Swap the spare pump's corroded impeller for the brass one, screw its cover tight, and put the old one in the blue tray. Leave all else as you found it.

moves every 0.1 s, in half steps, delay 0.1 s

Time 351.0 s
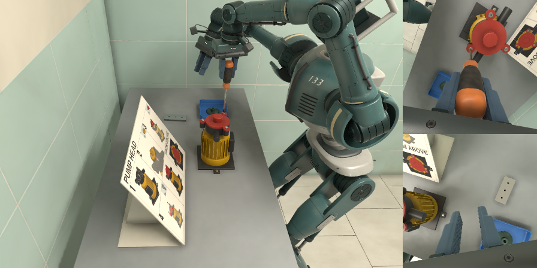C537 R501642533464591477447500585024e557617607 L525627495496600507409499459029e579557439

hold
L500514500500508500500e489504491
L500514500500538500500e470512474
L500514500500574500500
L500514500500598500500
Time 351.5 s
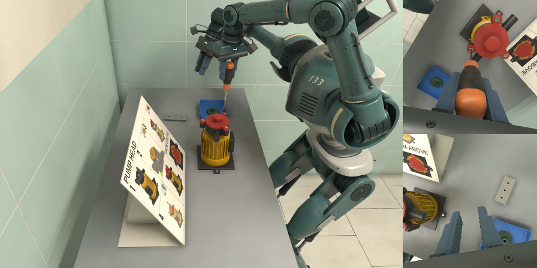C537 R501642533464590477447500585024e557617607 L525628495496600507407499463029e576558436

L500514500498612500500
L502514500498618500500
L502514498500618500500
L500514498500610500500
L500514498500598500500
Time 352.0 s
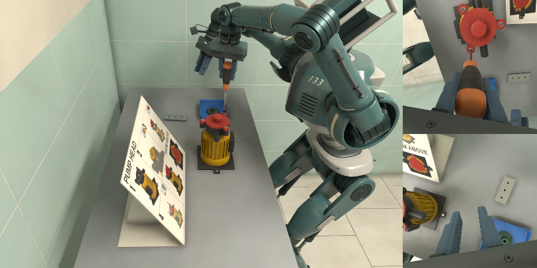C537 R501642533464590477447500585024e557617607 L525628495503600507416499554029e564566429

L500514498500564500500
hold
hold
L500514500498512500500
hold
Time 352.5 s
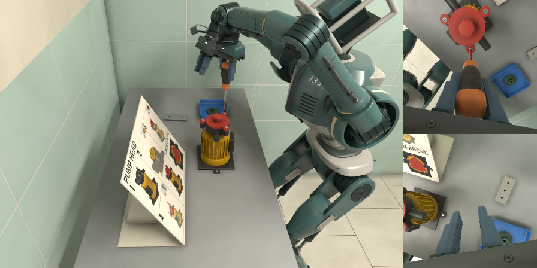C537 R501642533464590477447500585024e557617607 L525628495506600506437499578029e562568429

hold
R501490490495508492532 L500506500500498500500
R502478478487516481500 L500496500500486500500
R503458460477528466500 L500484500500482500500
R506442446468540453500e456466468 L500472500500488500500
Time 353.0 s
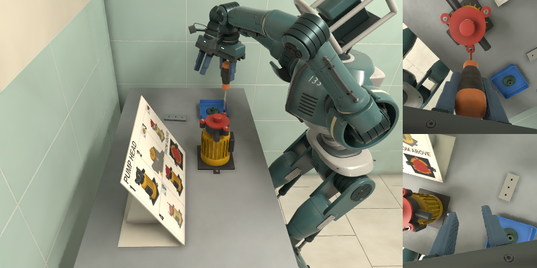C537 R501640531468592475452507588039e555616605 L525628495505600505434499575029e562568429

R507432438462548447500 L500462500500500500500
R505428434460550445500 L496458498500508502500
R505426432460548443500 L479458480499516510500
R505424432460548443500 L463462459501520518500e516486473
R503424432460550443500 L460468445500520528500
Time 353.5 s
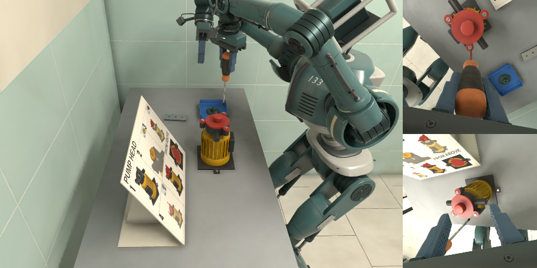C537 R502620513499586448511552585056e542608595 L523618493501600505436497577029e566565427

R501424434460550445500 L466472443499520536500
R499426434462548447500 L470476446497520540500
R497432434464544449500 L468480445497520540500
R497460430471534460500 L466484443495520540500
R499492430480524472500 L466488445495518540500
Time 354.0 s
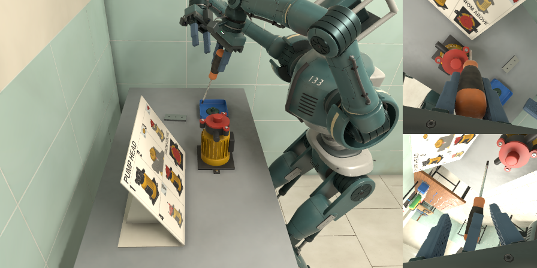C537 R502601495506560420568556548056e538606590 L513612478469595506456480587029e575559411

R501518434491512485500 L470492453493514534500
R502528446 L477494464494512526500
R503522466 L485496481497506514500
R501512484 L494498494500502506500
hold
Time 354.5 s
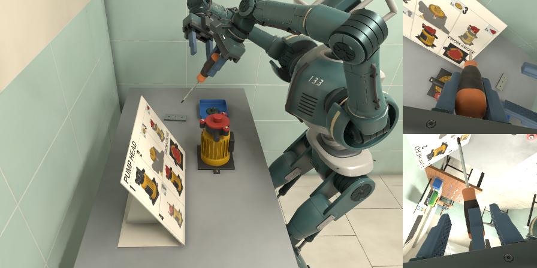C537 R502605481505555416576552539056e534606586 L507610468449586507470475592029e580559404

hold
hold
R501506492
R499512482
R501522466500502500500e491494487
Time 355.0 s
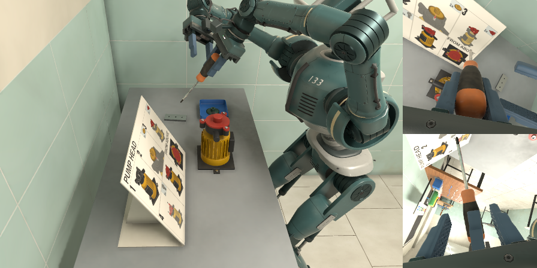C537 R502606480505555416576552539056e534606586 L507610468448585507471475592029e580559404

R502528454
R502530448
R502532452
R501524464
R502514478
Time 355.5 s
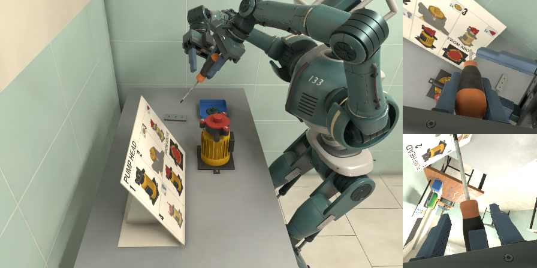C537 R503614468505555416576552538056e529606580 L507610468449585507470475592029e580558404

R501506490
hold
hold
R500500500500500500460
R500500500500500500460 L500500500
R500500500500500500460
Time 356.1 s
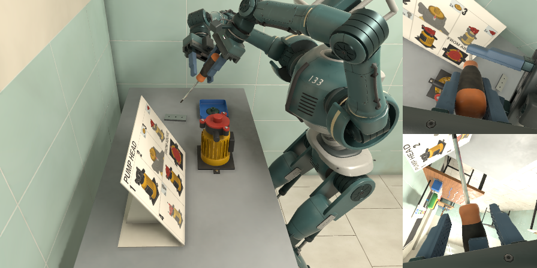C537 R503615466505555416576552538056e529606579 L507610468449585507471475592029e580558404

R500500500500500500460
R500500500500500500462
hold
hold
hold
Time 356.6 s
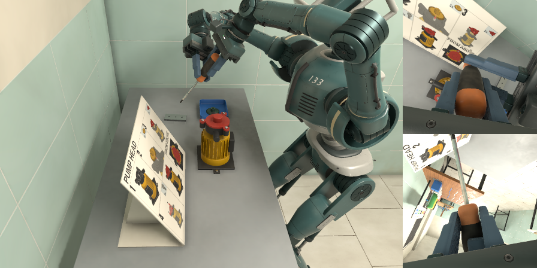C537 R503615466505555416576552538027e529606579 L507610468448585507470475592029e580558404

hold
hold
L502500500500500498531
hold
hold
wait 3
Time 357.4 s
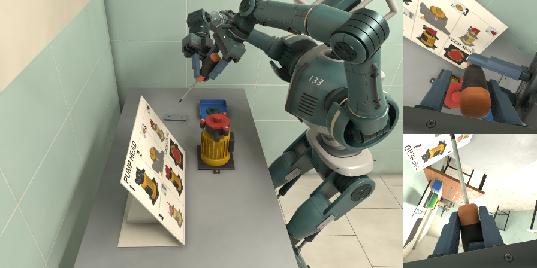C537 R502615467505554416576552538027e529606579 L508610468449586506470476592059e580558404

L502496504
L510484503
L522462500
L537440495
L543436483498502500500
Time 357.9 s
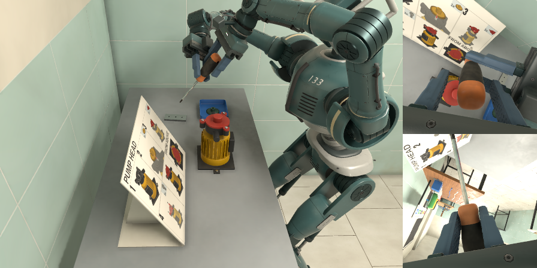C537 R503615466505555416576552538027e529606579 L510606468449586507470475592060e582558403

L543448463498504498500e521506460
R505510490501490508500 L535474437496506496500e517520439
R512528473505478518500 L527504410494508494500
R524550450507460533500 L525524392493510491500
R533568432509444545500 L525532386491512489500
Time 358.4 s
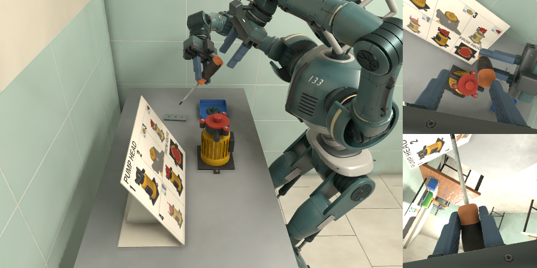C537 R505619463509557418566558547027e525607573 L521597452452587506475479594060e590562386

R536582421510434553500 L523532383491512489500
R539588417512432557500 L523532383491510489500e538550427
R539588417512432557500 L523532383491510489500e541550433
R536586419510430557500 L525530386491512489500e541554439
R534586418510430557500 L523530385491512489500e539560443
